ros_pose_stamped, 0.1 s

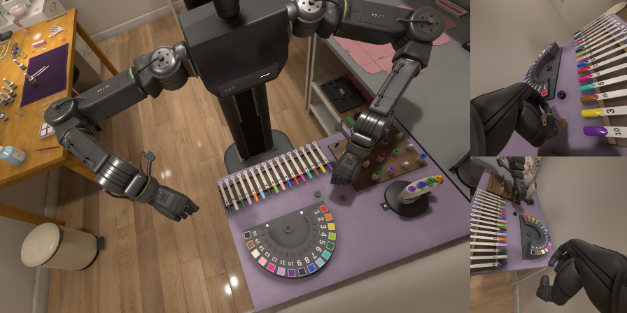R 424 -293 214, 0 0 -100, 67 74 0, 10, tips 15 23 91, 15 56 91, 5 37 62, -8 34 55, -18 32 50. L 444 154 47, 4 -7 -100, -58 81 -8, 0, tips 15 -30 90, 16 -45 92, 5 -36 59, -9 -34 53, -18 -33 48. Base. Camera 684 -107 809, -51 -2 -86, 30 93 -20
right_pose: {position: {x: 0.4244, y: -0.2933, z: 0.2142}, orientation: {x: -0.361, y: -0.933, z: 0.002, w: 0.000}}
right_gripper: {position: 0.0104}
right_thumb: {thumb_x: 0.0145, thumb_y: 0.0233, thumb_z: 0.0907}
right_index: {index_x: 0.0147, index_y: 0.0558, index_z: 0.0911}
right_middle: {middle_x: 0.0054, middle_y: 0.0367, middle_z: 0.0624}
right_ring: {ring_x: -0.0083, ring_y: 0.0337, ring_z: 0.0554}
right_little: {little_x: -0.0178, little_y: 0.0324, little_z: 0.0501}
left_pose: {position: {x: 0.4445, y: 0.1538, z: 0.0475}, orientation: {x: -0.303, y: 0.952, z: -0.038, w: 0.011}}
left_gripper: {position: 0.0000}
left_thumb: {thumb_x: 0.0147, thumb_y: -0.0301, thumb_z: 0.0900}
left_index: {index_x: 0.0157, index_y: -0.0446, index_z: 0.0918}
left_middle: {middle_x: 0.0053, middle_y: -0.0365, middle_z: 0.0594}
left_ring: {ring_x: -0.0086, ring_y: -0.0339, ring_z: 0.0531}
left_little: {little_x: -0.0176, little_y: -0.0333, little_z: 0.0480}
base: {forward: 0.0000, left: 0.0000, turn_left: 0.000}

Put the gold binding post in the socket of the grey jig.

right_pose: {position: {x: 0.4243, y: -0.2930, z: 0.2142}, orientation: {x: -0.361, y: -0.933, z: 0.002, w: 0.000}}
right_gripper: {position: 0.0105}
right_thumb: {thumb_x: 0.0147, thumb_y: 0.0233, thumb_z: 0.0906}
right_index: {index_x: 0.0146, index_y: 0.0559, index_z: 0.0912}
right_middle: {middle_x: 0.0047, middle_y: 0.0368, middle_z: 0.0622}
right_ring: {ring_x: -0.0083, ring_y: 0.0337, ring_z: 0.0558}
right_little: {little_x: -0.0176, little_y: 0.0325, little_z: 0.0504}
left_pose: {position: {x: 0.4444, y: 0.1536, z: 0.0519}, orientation: {x: -0.302, y: 0.952, z: -0.038, w: 0.011}}
left_thumb: {thumb_x: 0.0151, thumb_y: -0.0321, thumb_z: 0.0893}
left_index: {index_x: 0.0164, index_y: -0.0423, index_z: 0.0908}
left_middle: {middle_x: 0.0053, middle_y: -0.0364, middle_z: 0.0592}
left_ring: {ring_x: -0.0087, ring_y: -0.0339, ring_z: 0.0527}
left_little: {little_x: -0.0172, little_y: -0.0334, little_z: 0.0481}
